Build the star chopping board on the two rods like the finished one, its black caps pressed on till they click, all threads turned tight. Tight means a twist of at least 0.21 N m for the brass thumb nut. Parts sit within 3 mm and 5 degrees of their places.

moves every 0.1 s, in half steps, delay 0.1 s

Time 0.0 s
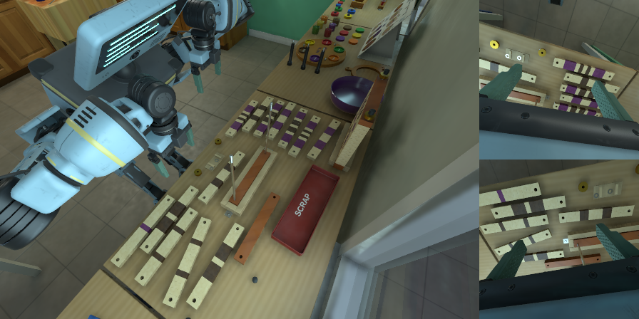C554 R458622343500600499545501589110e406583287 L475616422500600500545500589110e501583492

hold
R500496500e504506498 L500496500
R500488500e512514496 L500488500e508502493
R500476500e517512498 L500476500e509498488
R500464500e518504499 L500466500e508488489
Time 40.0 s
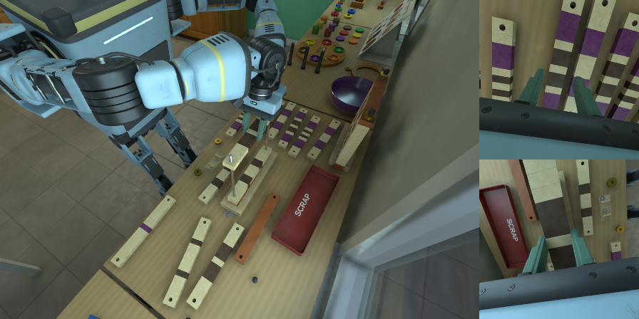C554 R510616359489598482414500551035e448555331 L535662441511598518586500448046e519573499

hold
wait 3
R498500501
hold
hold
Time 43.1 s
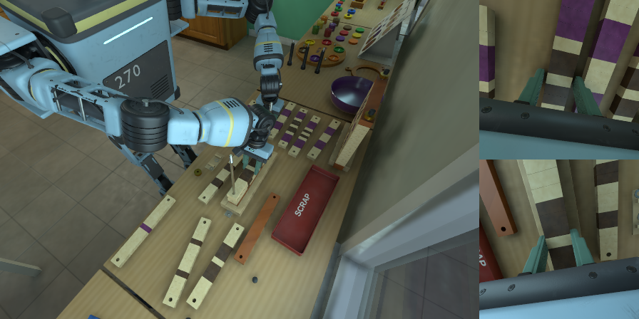C554 R510662359489598482414500550035e451581336 L536680442511598518585499448046e519581494

R500506500500500500513 L500500500500500500460
L500500500500500500460
L500500500500500500461
hold
R502486499 L502488499
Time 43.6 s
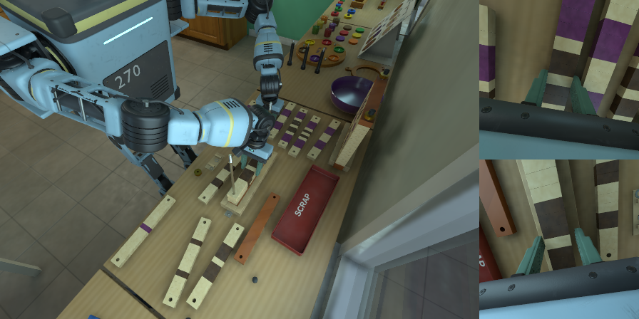C554 R510663359489598482414500550048e451582336 L536680442511598518585499448035e519581494

R500462500 L500466500
R481454494 L497438495
R448460485 L492416486
R424476473e463462422 L485408472e504456498
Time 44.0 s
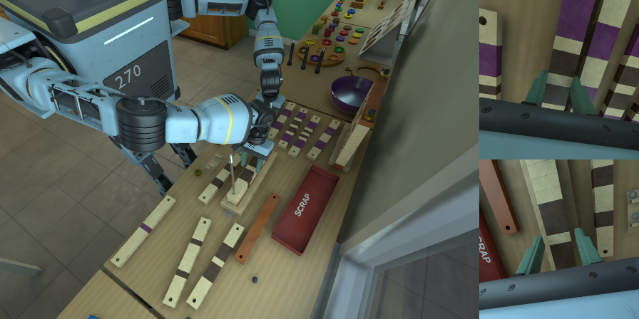C554 R507656358490598481414500550048e448576329 L535670441512598517586499448035e519576497

R410494469e455470422 L475412454e509458479
R405508467e450482425 L472416445e510464467
R402510467e447486431 L473418442e509466461
R406508465e443488437 L473418442e507464458
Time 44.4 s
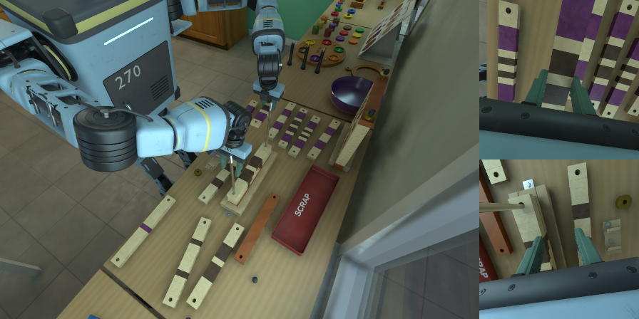C554 R487655351490598481414501550048e437570312 L530651430512598517586499448035e521567492

R405510463e441490441 L471420443501500502500e505464454
R407510459 L471420443e504462452
R410508456 L471420443
R411510453 L471420443
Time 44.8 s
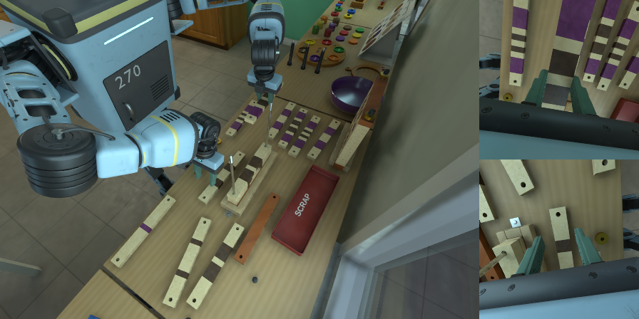C554 R467657342490598482414501550048e423569299 L524633418511598518586500448035e522559481

R413508449 L473418442
R414508446e420492457 L474420439
R417508443 L476422438
R418510442e400508463 L480428434e485460435
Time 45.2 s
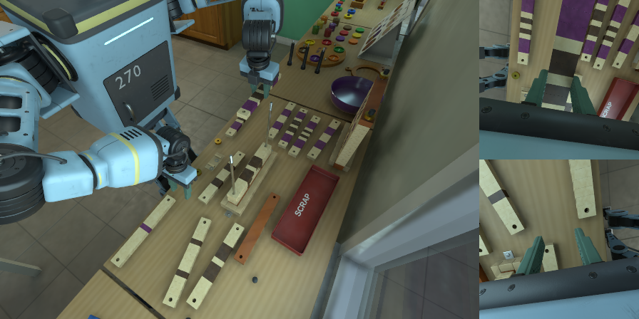C554 R447659331490598482414500550048e405567289 L518615404511598518586500449035e520551469

R419510439e387522468 L488436423e481464426
R419508439e377530475 L498448412e478476417
R420508441e380522485 L510464406e474490410
R435508451e402512496 L523482403e470500407
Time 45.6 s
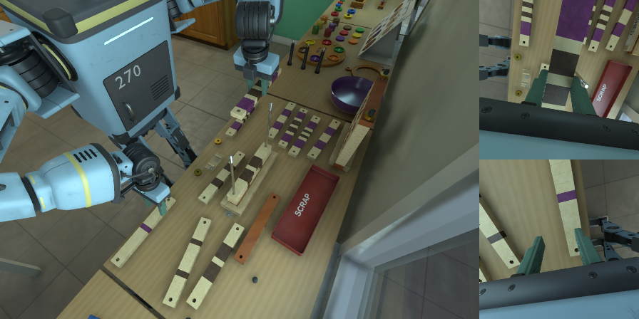C554 R430661318489598482414500550048e378572284 L516602387511598518586500449035e515545451

R457504467498500501500e432512500 L532498408500500500500e467512409
R476502481e461512503 L532510426e470518423
L525514450e477516449
L517506473
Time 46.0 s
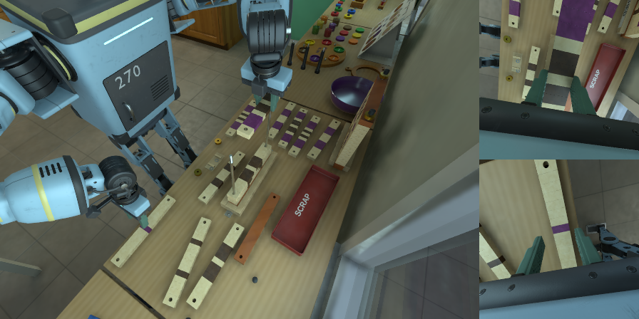C554 R421662311489598482414500550048e368574284 L522601368510598519586501449035e509548434

R501500502 L509506491
hold
hold
hold
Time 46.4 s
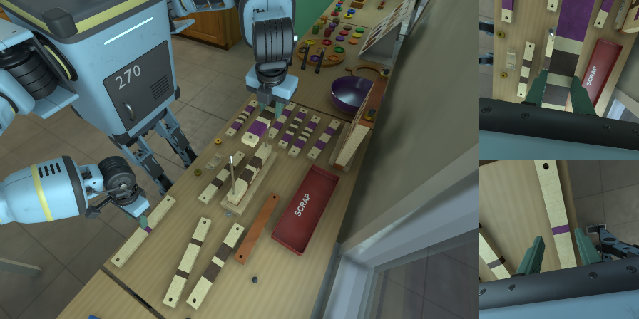C554 R421662311489598482414500550048e368574284 L524602366511598518586500449035e508549433

hold
hold
hold
L498500501
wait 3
L467504477
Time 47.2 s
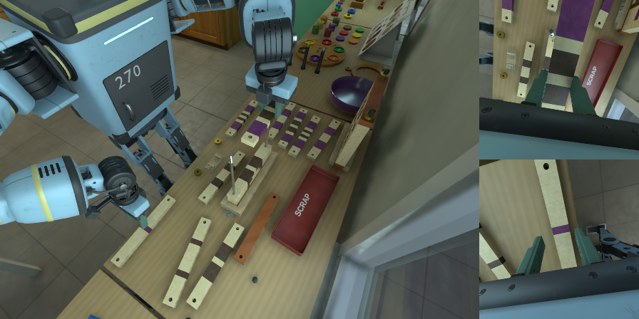C554 R421662311489598482414500550048e368574284 L523602366511598518586500449035e508549433

L436508457
L434506458
L454504470
L480508488
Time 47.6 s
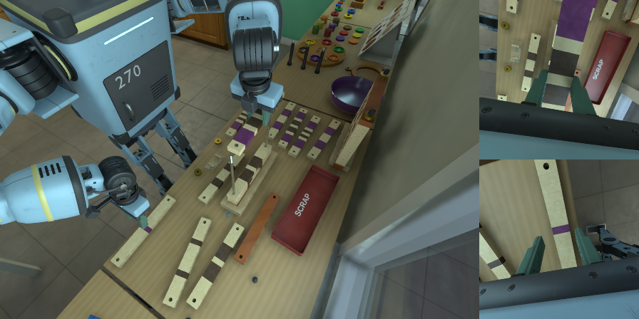C554 R421662311489598482414500550048e368574284 L512603359511598518586500449035e503550426

L500512500
L505514504
L501514502
L499510498500496500500
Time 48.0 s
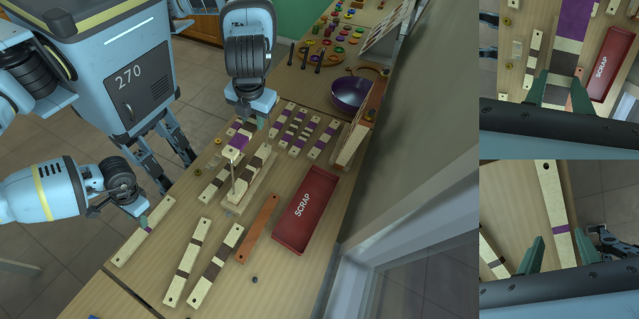C554 R421662311489598482414500550048e368574284 L511606359511598518586500449035e504551426

L500506500
L500504500500504500500e499494503
L500506500500510500500
L500512500500504500500
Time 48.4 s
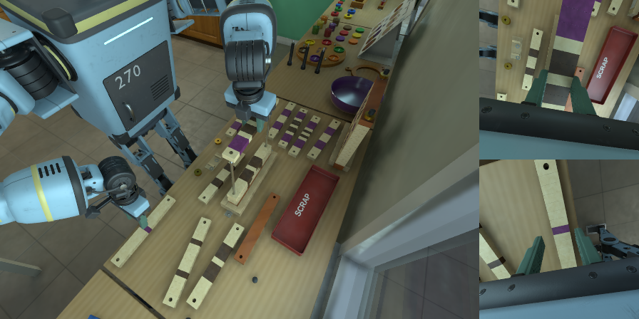C554 R421662311489598482414500550048e368574284 L511608358511598518585500448035e504551426

L500520500500496500500
L500526500500494500500
L500524500500494500500
L500520500500494500500
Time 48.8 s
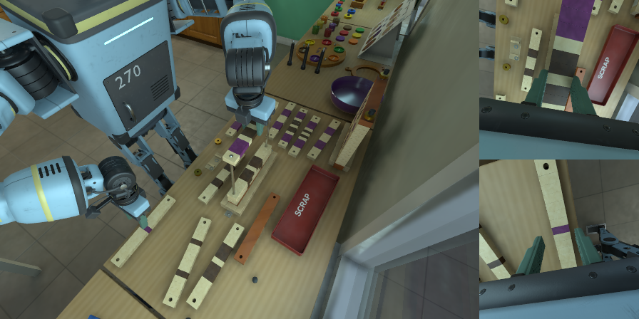C554 R421662311489598482414500550048e368574284 L511612358511598518586500450035e504554425

L500512500
L500504500500504500500
L500506500500510500500
L500506500
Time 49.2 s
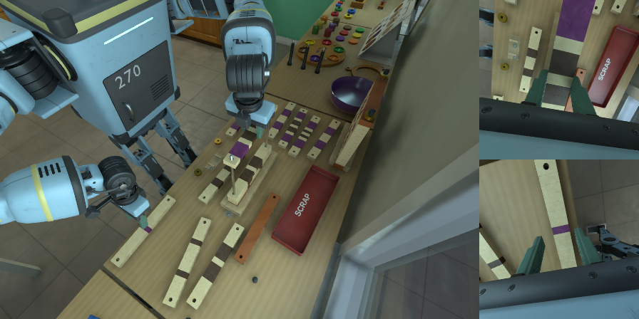C554 R421662311489598482414500550048e368574284 L511614358511598518586500449035e505555425

L500502500
L500506500
L500508500500498500500
L500506500
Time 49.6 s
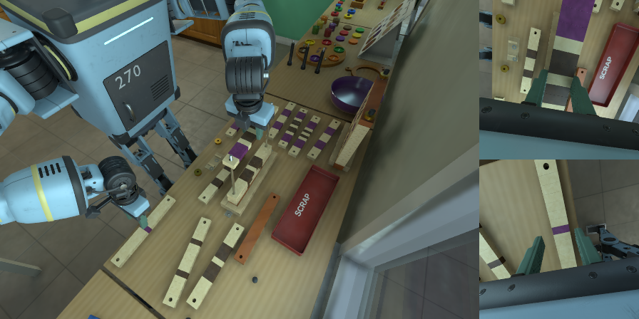C554 R421662311489598482414500550048e368574284 L511616358511598518585500448035e505556426

hold
hold
L500524500
L500554500
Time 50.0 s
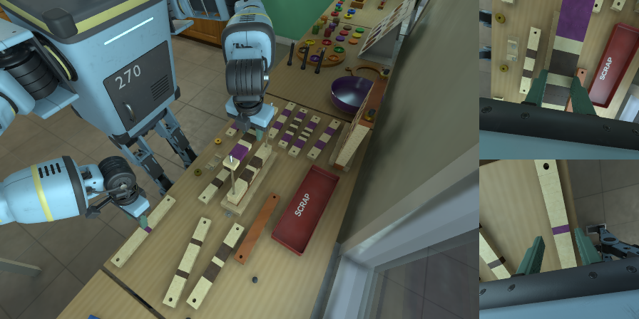C554 R421661311489598482414500550048e368574284 L511617358511598518586499448035e505557425

L500582500e502538495
R500500500 L500598500500498500500e498546492
L500606500e497556490
L500606500e494560489
